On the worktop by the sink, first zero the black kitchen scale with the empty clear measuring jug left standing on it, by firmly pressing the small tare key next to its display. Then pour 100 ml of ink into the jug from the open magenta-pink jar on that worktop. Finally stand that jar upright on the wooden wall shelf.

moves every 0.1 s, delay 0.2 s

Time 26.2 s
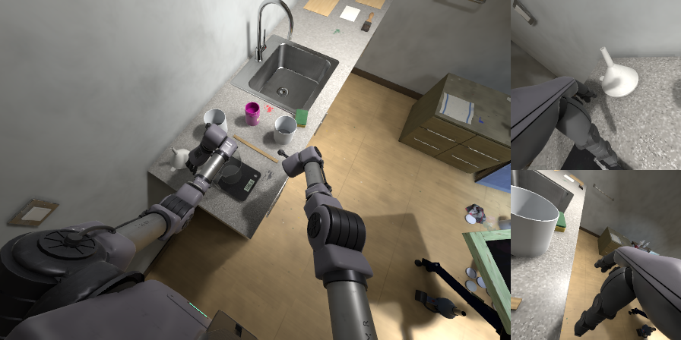C569 R553704338501600508579495561096t515488623i526605624m505606625r484606622l460602603e541603256 L436707343503600509592494539096t515512623i526395624m505394625r484394622l460398603e439645270 E532568

hold
R508501501503502499500 L503496504501502499500
R522502502507505498500 L507489511502505498500
R536503503511507497500 L513479519503510496500
R546502504516508496500 L519471525504514494500
R549502502519507495500 L523466527504516492500
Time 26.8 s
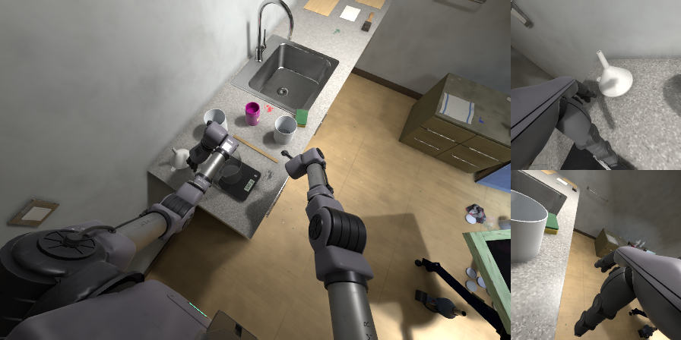C569 R559704339503599515582489556096t515488623i526605624m505606625r484606622l460602603e542605255 L439703346506599510594491534096t515512623i526395624m505394625r484394622l460398603e439644271 E532568

R546501500521505495500 L526464526504518491500
R535501498519503496500e498540470 L525468520503517492500
R522499496514500497500e491550460 L521475513502513494500
R515498492511498497500e491537467 L518480508502511495500
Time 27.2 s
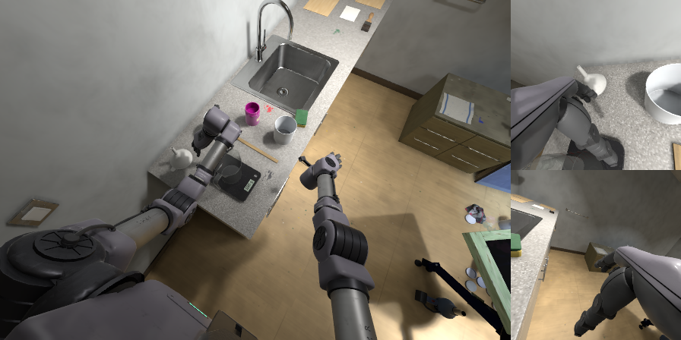C569 R580705341512591541585470543096t515488623i526605624m505606625r484606622l460602603e546614249 L449688358521597513597478509096t515512623i526395624m505394625r484394622l460398603e441643275 E532568

R513497494511498496500e495519481 L517482507502510495500
R512496491513496497500e494520478 L522478507502513493500
R510495482515491496500 L532471506502519490500
R506494470514488495500 L540468502501523488500
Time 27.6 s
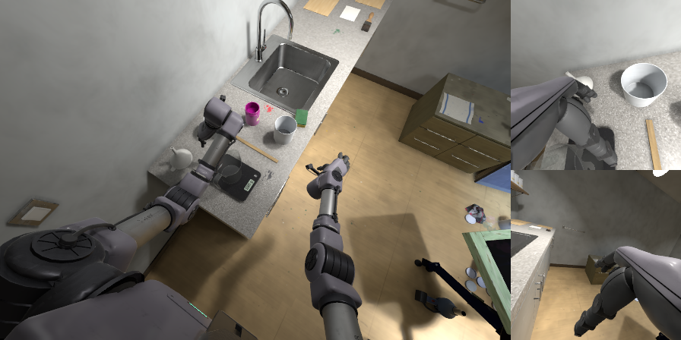C569 R587703340514581556582459539096t515488623i526605624m505606625r484606622l460602603e544628237 L458679361531595511595470491096t515512623i526395624m505394625r484394622l460398603e443642277 E532568

R499490464512486495500 L543469498501524488500
R496485462511486495500 L539474494502521489500
R497482462508487494500 L532480492502518490500
R497481465506489494500 L527485492501515491500
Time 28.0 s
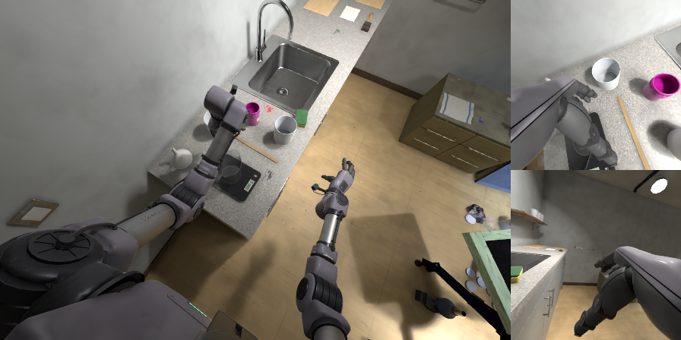C569 R588700328507568573571446544096t515488623i526605624m505606625r484606622l460602603e540642218 L476665362548588500580456460096t515512623i526395624m505394625r484394622l460398603e448640278 E532568

R498479463504489493500 L526486492501514492500
R501476456503488490500 L528486490502515492500
R503473450500487487500 L529487488502515491500
R503473451497487486500 L526489488502513492500
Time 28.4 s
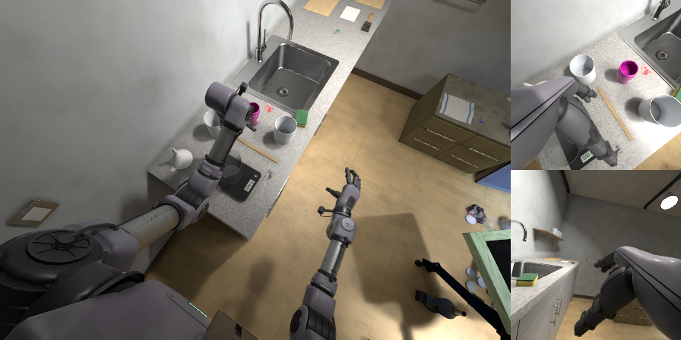C569 R587691311500563578556435552096t515488623i526605624m505606625r484606622l460602603e536649198 L489658358558581489562448441096t515512623i526395624m505394625r484394622l460398603e451640277 E532568

R503473452495487485500 L523489489503512492500
R505473454494488485500 L521490489503511492500
R504474459493490486500 L518492490503509494500
R503478469494492488500 L514494492503507495500
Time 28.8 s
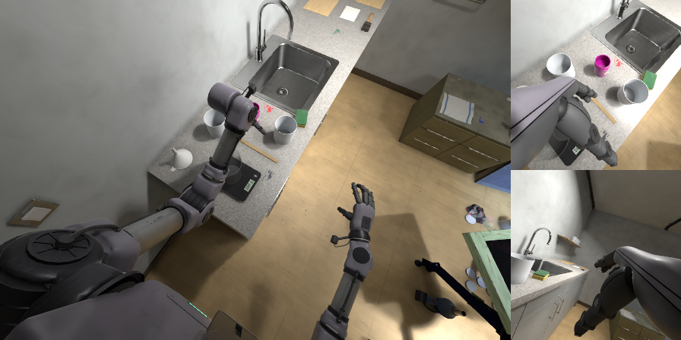C569 R589680290500567574531429564096t515488623i526605624m505606625r484606622l460602603e537651175 L501652352564574480542444429096t515512623i526395624m505394625r484394622l460398603e455640275 E532568

R501485482496495492500 L508497496502504497500
R500493492 L504498499
L501499500
hold
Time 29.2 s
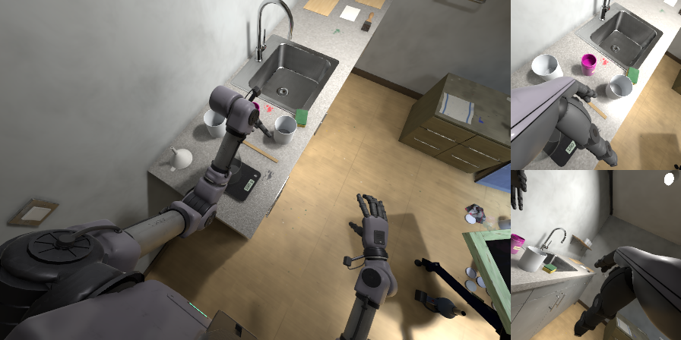C569 R590672278504573569513432572096t515488623i526605624m505606625r484606622l460602603e542648160 L506650349566571476532444423096t515512623i526395624m505394625r484394622l460398603e457641273 E532568

hold
B500499501
B500497505
B501494511
B502490518
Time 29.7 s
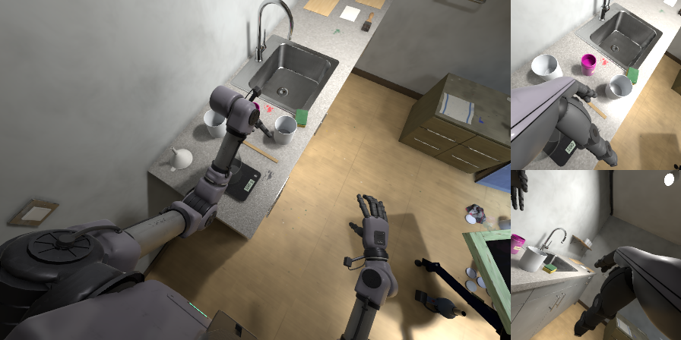C569 R590672278503573569513431572096t515488623i526605624m505606625r484606622l460602603e543648160 L506650349567571477532444423096t515512623i526395624m505394625r484394622l460398603e457641272 E532568

B503486524
B503483529
B503479535
B504476541
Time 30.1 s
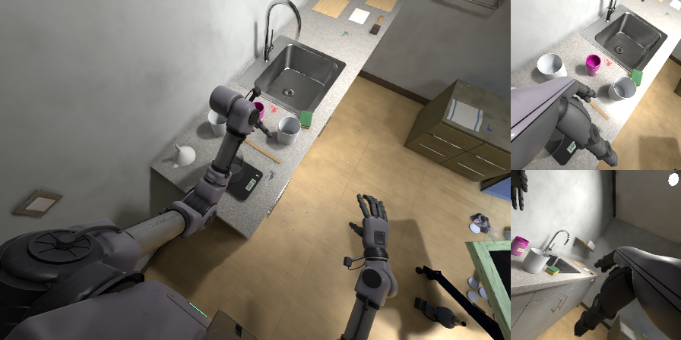C569 R590672278504572569513431572096t515488623i526605624m505606625r484606622l460602603e543648160 L506650349567571477532444423096t515512623i526395624m505394625r484394622l460398603e457641272 E532568

B505474545
B505471550
B506468555
B507465561
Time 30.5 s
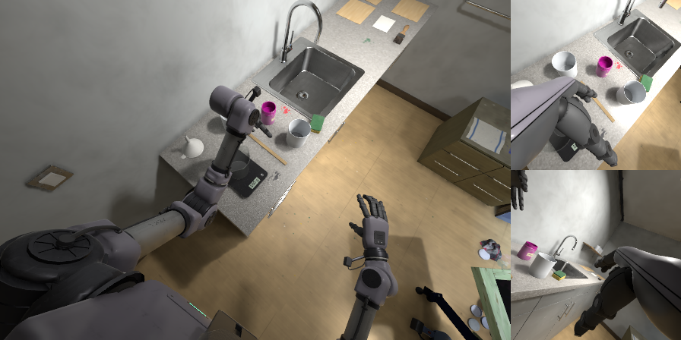C569 R590672278504573569513431572096t515488623i526605624m505606625r484606622l460602603e543648160 L506650349567571477532444423096t515512623i526395624m505394625r484394622l460398603e457641272 E532568

B507464563
B508461567
B508459571
B509457575
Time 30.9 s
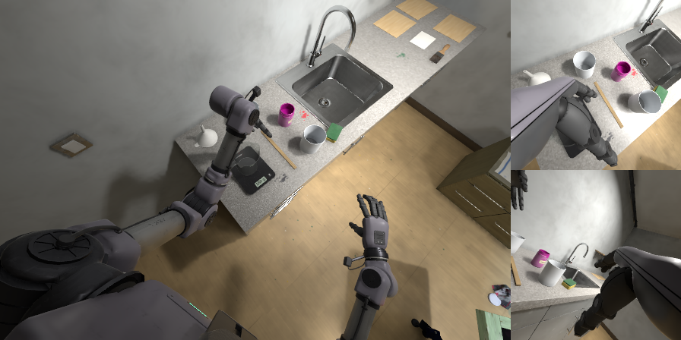C569 R590672278504572569513431572096t515488623i526605624m505606625r484606622l460602603e543648160 L506650349567571477532444423096t515512623i526395624m505394625r484394622l460398603e457641272 E532568

B509456577
B510454580
B510453581
B510453582
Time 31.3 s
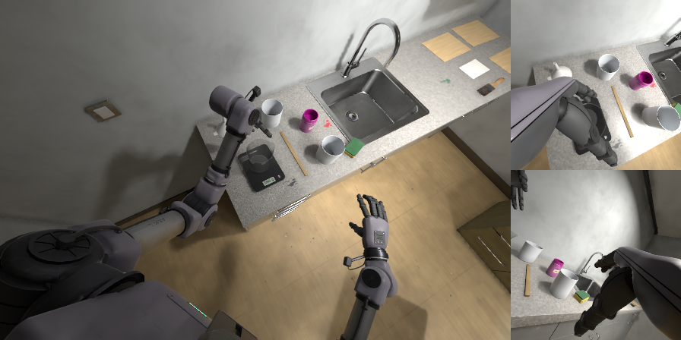C569 R590672278504573569513431572096t515488623i526605624m505606625r484606622l460602603e542648160 L506650349567571477532444423096t515512623i526395624m505394625r484394622l460398603e457641272 E532568

B510453583
B511451585
B511451584
B511451585
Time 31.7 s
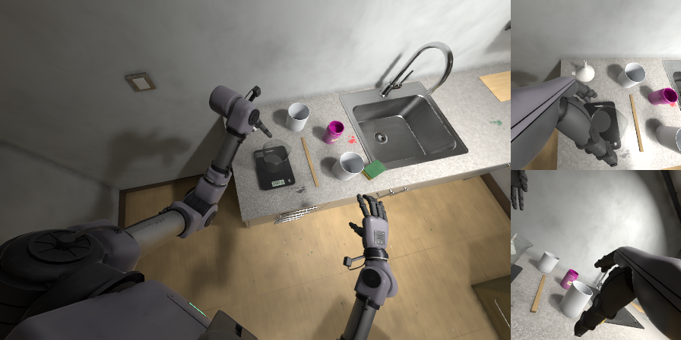C569 R590672278504573569513431572096t515488623i526605624m505606625r484606622l460602603e543648160 L506650349567571477532444424096t515512623i526395624m505394625r484394622l460398603e457641272 E532568

B510452584
B510453581
B510454580
B510455579
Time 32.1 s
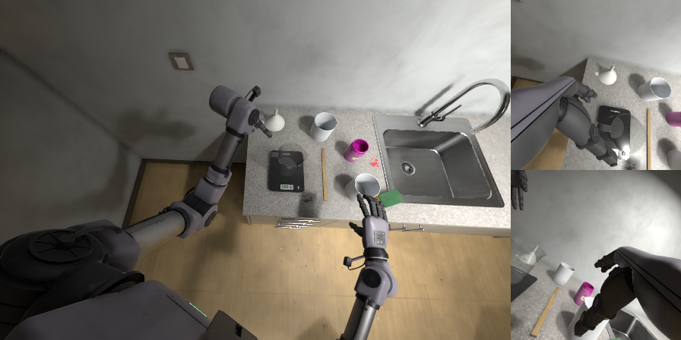C569 R590672278504573569513431572096t515488623i526605624m505606625r484606622l460602603e542648160 L506650349567571477532444424096t515512623i526395624m505394625r484394622l460398603e457641272 E532568

B509457576
B508458573
B508459571
B508461567
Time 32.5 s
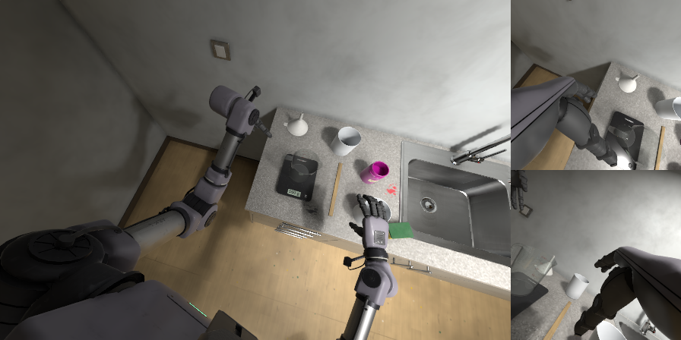C569 R590672278504573569513431572096t515488623i526605624m505606625r484606622l460602603e542648160 L506650349567571477532444424096t515512623i526395624m505394625r484394622l460398603e457641272 E532568

B507463563
B507466559
B506469554
B505472549
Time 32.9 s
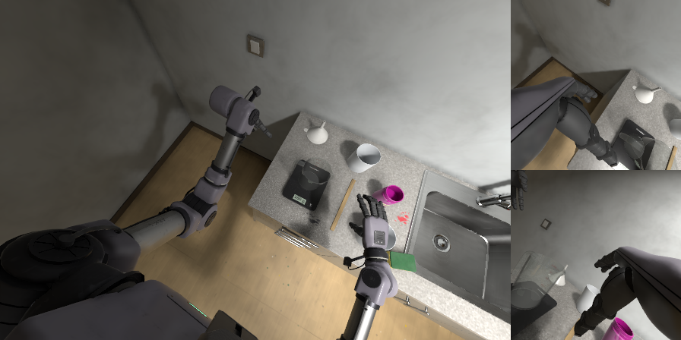C569 R590672278504572569513431572096t515488623i526605624m505606625r484606622l460602603e542648160 L506650349567571477532444423096t515512623i526395624m505394625r484394622l460398603e457641272 E532568

B505474545
B504477539
B503481534
B502484529
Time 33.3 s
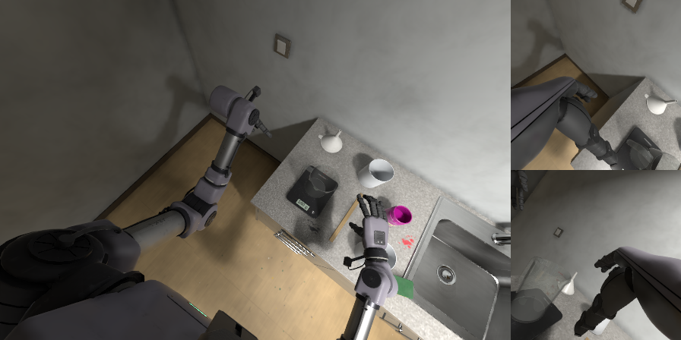C569 R590672278504573569513432572096t515488623i526605624m505606625r484606622l460602603e542648160 L506650349567571477532444424096t515512623i526395624m505394625r484394622l460398603e457641272 E532568

B502487522
B502490516
B501493511
hold
